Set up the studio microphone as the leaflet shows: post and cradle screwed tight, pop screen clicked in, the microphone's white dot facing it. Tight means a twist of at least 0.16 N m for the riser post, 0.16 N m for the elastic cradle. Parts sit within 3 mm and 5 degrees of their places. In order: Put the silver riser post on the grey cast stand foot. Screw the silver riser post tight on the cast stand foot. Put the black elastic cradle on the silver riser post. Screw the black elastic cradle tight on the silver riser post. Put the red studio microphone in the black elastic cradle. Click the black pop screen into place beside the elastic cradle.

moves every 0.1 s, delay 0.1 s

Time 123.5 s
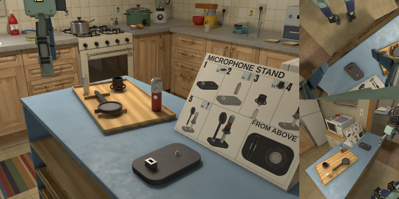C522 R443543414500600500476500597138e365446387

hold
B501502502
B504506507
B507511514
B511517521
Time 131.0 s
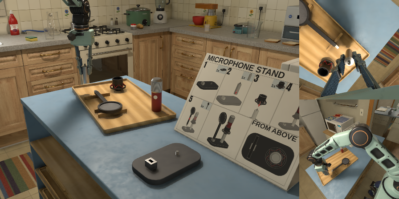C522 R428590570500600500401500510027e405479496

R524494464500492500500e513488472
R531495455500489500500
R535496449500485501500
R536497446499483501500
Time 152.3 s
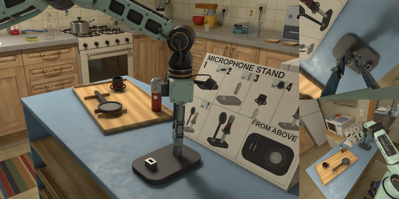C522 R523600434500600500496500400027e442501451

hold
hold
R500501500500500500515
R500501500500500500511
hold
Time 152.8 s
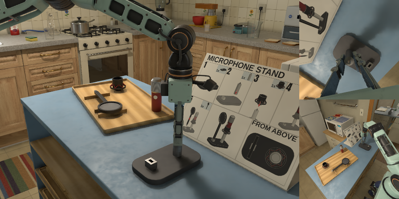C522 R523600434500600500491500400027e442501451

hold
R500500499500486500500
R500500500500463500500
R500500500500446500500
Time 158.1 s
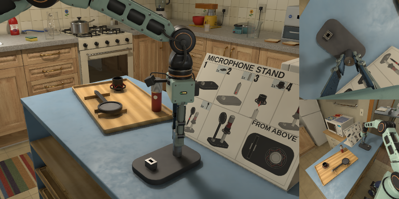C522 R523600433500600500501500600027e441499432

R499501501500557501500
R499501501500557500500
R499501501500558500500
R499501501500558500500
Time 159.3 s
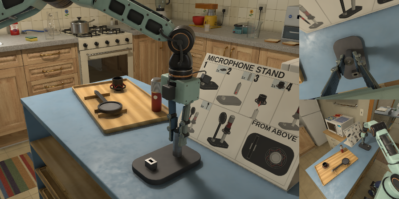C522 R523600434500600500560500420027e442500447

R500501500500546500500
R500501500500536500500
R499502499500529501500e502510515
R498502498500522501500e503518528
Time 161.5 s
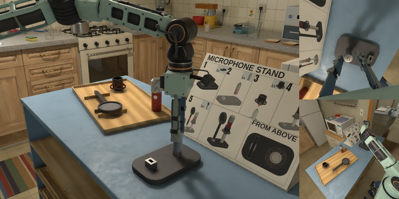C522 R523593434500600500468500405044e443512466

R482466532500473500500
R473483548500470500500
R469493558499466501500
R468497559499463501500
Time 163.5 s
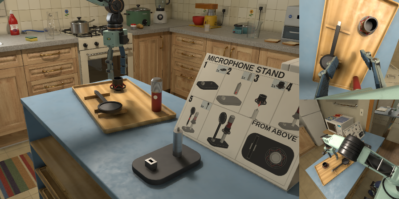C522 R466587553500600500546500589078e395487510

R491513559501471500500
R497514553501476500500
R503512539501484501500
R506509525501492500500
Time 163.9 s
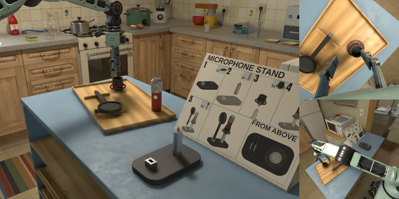C522 R462592577500600499506501600078e400503517

R505505512502497500500
hold
hold
R501500500
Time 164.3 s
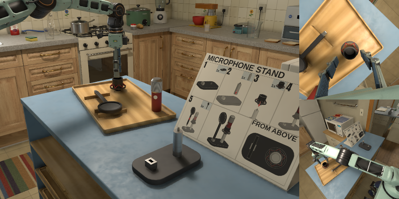C522 R463594582500600500501500600078e405513518

hold
R500501500
R499508501
R498515503
R498518503
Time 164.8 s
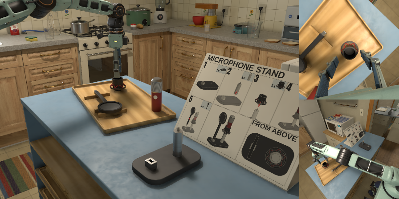C522 R463595582500600500501500600078e405514518

R499515502
R500513500
R500511500
hold
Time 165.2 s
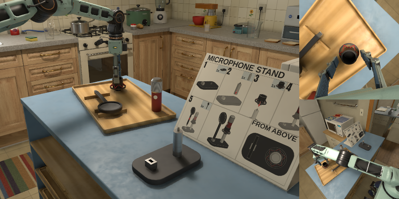C522 R463602583500600500501500600078e405517518

R500501500
R500500500500501500460
R500500500500501500460
R500500500500500500460
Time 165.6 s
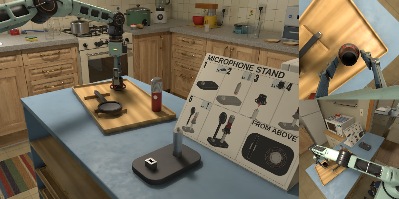C522 R463603583500600500502500600077e405518519

R500500500500499500460
R500500500500500500460
R500500500500500500490
R500500500500500500490
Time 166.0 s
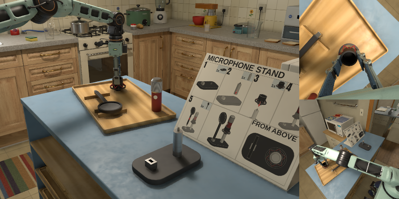C522 R463603583500600500502500600049e405518519

R500500500500500500490
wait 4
R500493500
R500485500
R501476499
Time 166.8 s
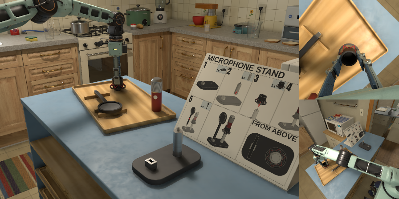C522 R463603583500600500502500600049e405517518

R501472498
R501475497
R501483496
R501492497
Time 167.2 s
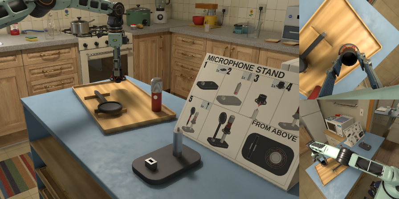C522 R463592582500600500502500600049e405512517

hold
hold
hold
R504496490500496500500
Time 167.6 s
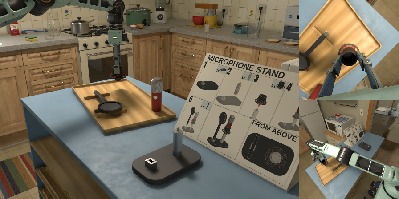C522 R463590581500600500502500600049e405511517

R508493478500491500500
R512490463500484500500e493466489
R516489450499477500500
R518488444499472500500
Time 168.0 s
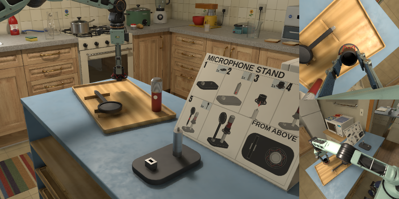C522 R467588572500600500488500599049e403501514

R519489440499468500500
R519490440499466500500
R520491440499463500500
R520491440499461501500
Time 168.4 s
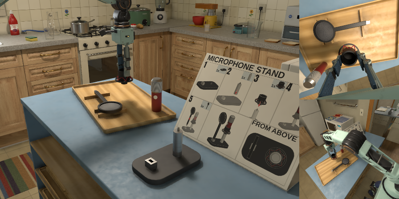C522 R475583547500600500445500583049e405485502

R520491440499460501500
R521491440500458500500e512483468
R521492441500458500500
R521493440499457500500
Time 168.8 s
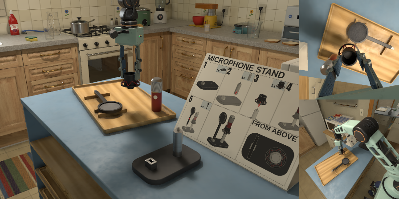C522 R483580524500600500411500545049e410476488

R521493440499457500500
R522493440500457500500
R523493440500458500500
R523494440500458500500
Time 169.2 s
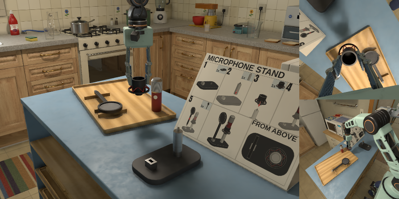C522 R494576495500600500403500474049e416472472

R523495442500460500500
R524495441500462499500
R525496440499463499500
R526497441500465499500e516513470
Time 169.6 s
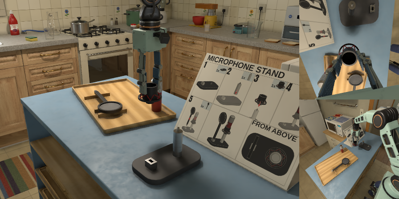C522 R504574469500600500435500424049e423473456

R526498444500469500500
R523499453499476500500
R519501464499483499500
R517502472500486499500
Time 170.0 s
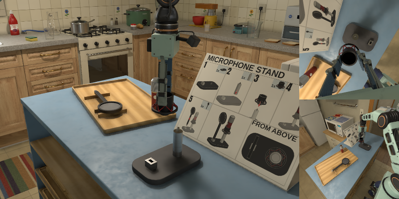C522 R513573447500600500472500404049e430480444

R516502477500490499500
R516503480500495499500
R510502489500498500500
R504501497
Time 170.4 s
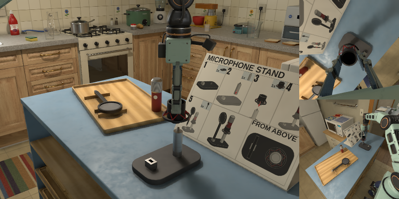C522 R522574434500600500491500400049e435488433

hold
hold
R500503500
R501506500
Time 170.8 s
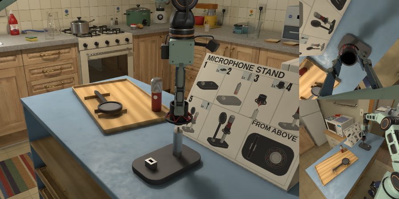C522 R523574433500600500491500400049e436490432

R500507500
R500506500500499500500
R500504500
R500504500
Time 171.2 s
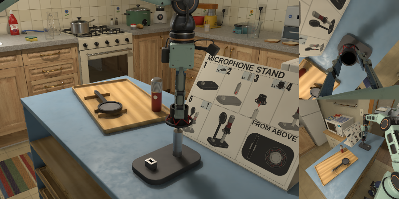C522 R523577433500600500492500400049e436491431

R500504500
R500504500
hold
R500500500
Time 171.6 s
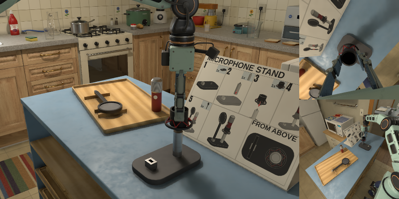C522 R523579433500600500492500400049e437492431

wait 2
R500502500
R500503500
R500503500
hold
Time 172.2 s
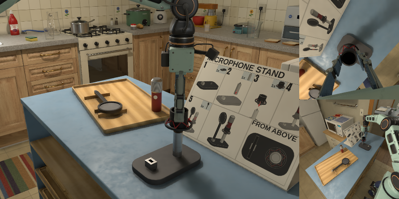C522 R523579433500600500492500400049e437492431

hold
R500503500500525500500
R500503500501550500500
R500503500501560500500
R500503500500560500500
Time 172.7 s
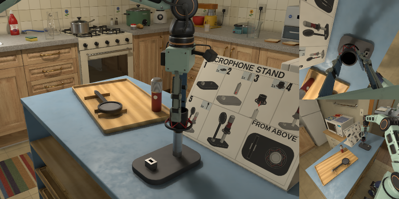C522 R523579433500600500457500410049e437491432

R500503500500560500500
R500503500500560500500
R500503499500561500500
R500503499501560500500
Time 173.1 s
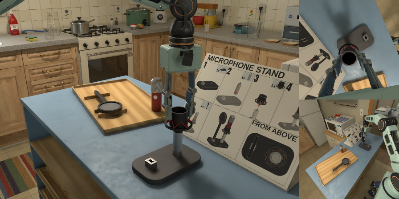C522 R523579433500600500403500477049e437491437

R500503499500559500500
R500503499500560500500
R500503499500560500500
R500503499500561500500
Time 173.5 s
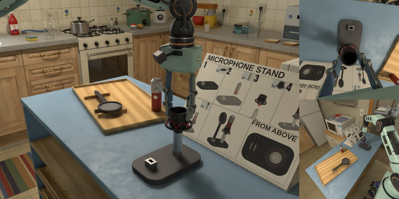C522 R523579433500600500421500561049e437491441

R500503499500561500500
R499503499500561500500
R499503499500560500500
R499503498500559501500
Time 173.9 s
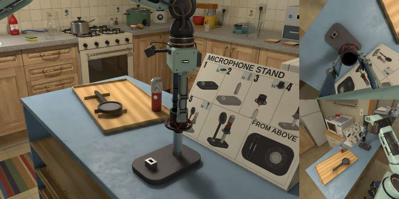C522 R523579434501600500500500600049e438492446

R499503498500560500500
R499503498500561500500
R499503498500561500500
R499503498500560500500
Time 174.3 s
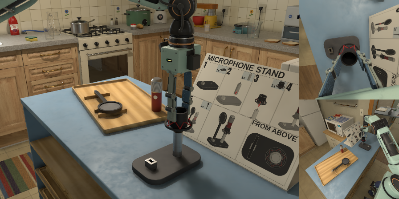C522 R523579434500600500578500563049e438493450

R499503498500560500500
R499503498500560500500
R499503498500561500500
R499503498500561500500
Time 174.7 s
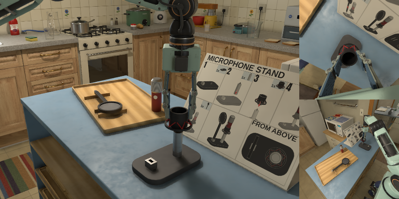C522 R523579434500600500598500479049e439495453

R499503498500561500500
R499503497499560500500
R499503497499560500500
R499503497500556500500
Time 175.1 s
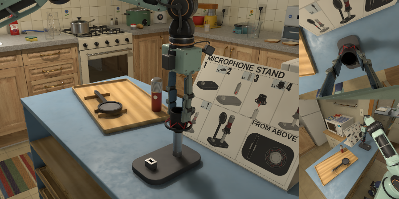C522 R523579434500600500544500410049e439497457

R499503497499535501500
R499502497499513501500
hold
hold
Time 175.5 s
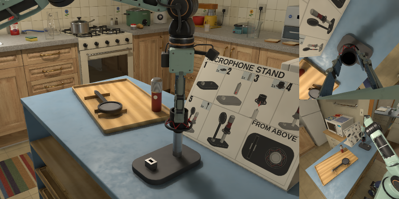C522 R523579434500600501492501400049e440498458

R499503497500500500515
R499503497499500500512
hold
R500500501500500501500
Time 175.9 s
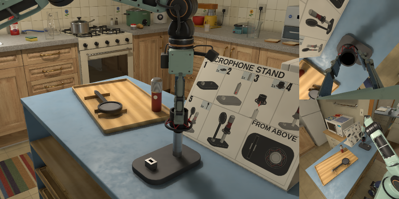C522 R523580433501600501492501400057e440498458

R500500500500496501500
R500500499500475500500
R500500500500453500500
R500499501500443500500
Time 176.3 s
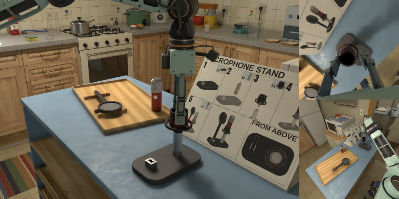C522 R523580433500600500508500400061e440498458

R500500501500441500500
R500500500500440500500
R500500500500440500500
R500499500500441500500
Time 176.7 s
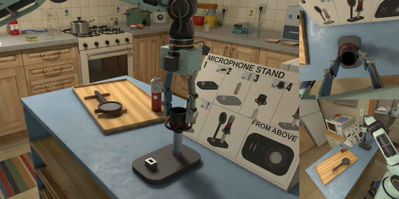C522 R523580433500600500574500433061e439496454

R500499501500440500500e499496494
R500500501500440501500
R500500500500441501500
R500500500501441500500
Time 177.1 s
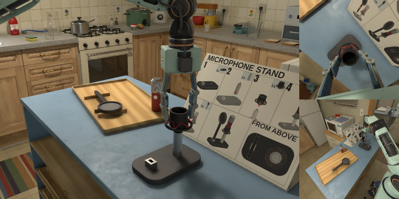C522 R523580433500600500596500528061e439494451

R500499500501440500500
R500500500500441500500
R500500500500441500500
R500500500500441500500
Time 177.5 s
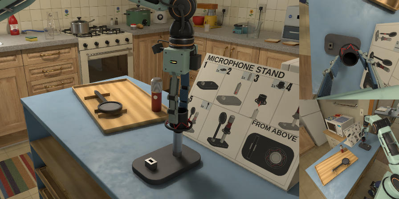C522 R523580433500600500538500593061e438492446

R500499500500441500500
R500500501500441500500
R500500501500441500500
R500500500500441500500
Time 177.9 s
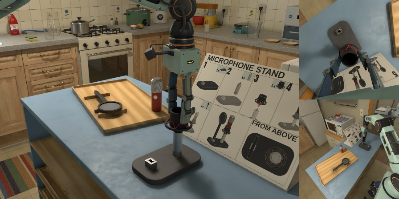C522 R523580433500600500461500592061e438491442

R500499500500441500500
R500500500500442500500
R500500500500441500500
R500500501500440500500
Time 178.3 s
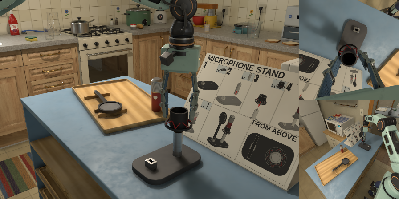C522 R523580433500600500401500517061e437491437

R501500500500440500500
R500500500500441500500
R500500500500440500500
R500499500500441500500
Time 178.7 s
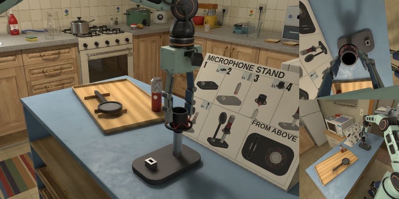C522 R523580433500600500426500433061e437492433

R500499501500444500460
R500500500501465500460
R500501500501488500460
R501501500500499500460
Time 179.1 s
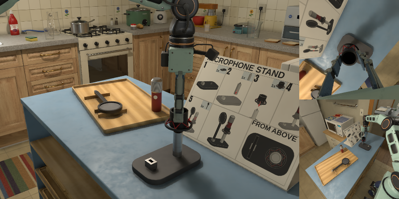C522 R523580433500600500491500400050e437492429

R501501500500505500490
R500501500500525499490
R500501500500547500490
R501501500500558500500e501498514
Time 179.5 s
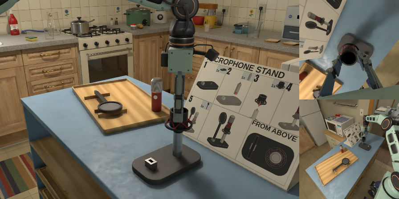C522 R523580433500600500477500403049e437492430

R500501500500560500500
R500501500500559500500
R500501500500559500500
R500501499500559500500
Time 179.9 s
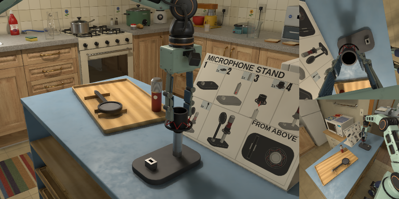C522 R523580433500600500415500447049e437491435

R500501499500559501500
R500501499500560501500
R499501499500560500500
R499501499500560500500
